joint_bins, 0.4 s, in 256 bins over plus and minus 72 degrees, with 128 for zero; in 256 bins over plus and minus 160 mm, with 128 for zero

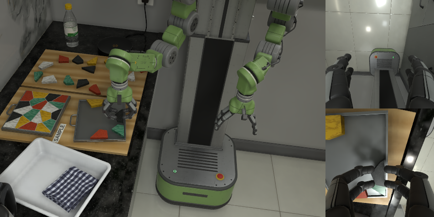R joints 28 -16 62 72 106 163 -21, 422 -377 47, 0 0 -100, -17 99 0, 18, tips 19 -17 130, 18 16 130, -18 17 131, -18 -19 131. L joints -22 -41 80 71 124 143 -124, 381 77 26, 0 0 -100, 0 -100 0, 126, tips 18 74 147, 18 -74 147, -18 -74 147, -18 74 147. Torso joints 694. Base. Camera 1406 -172 978, -75 -3 -66, -10 99 7

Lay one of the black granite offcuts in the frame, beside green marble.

128 127 128 129 128 128 128 6 128 128 128 128 128 128 128 128 128 128 128 128 128 128 128 128 128 128 128 255 128 128 128 128 128 128 128 128 128 128 128 128 128 128 128 128
